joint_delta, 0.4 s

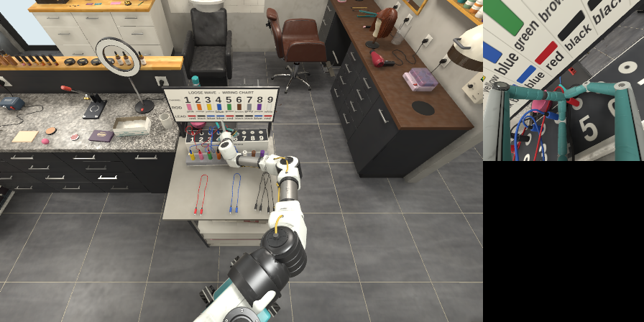R joints 52 54 -84 72 -7 -50 -85, 766 -575 1028, 74 -54 -40, -47 2 -88, 0, tips 0 -2 166, 8 3 166, -6 1 166. Torso joints 532. Base. Head -42 57. Camera 20 -51 2044, 40 -35 -84, -66 -75 0

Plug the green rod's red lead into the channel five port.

R499498499497499502501508t500514492i484493490m515494490 B500500500 E500500
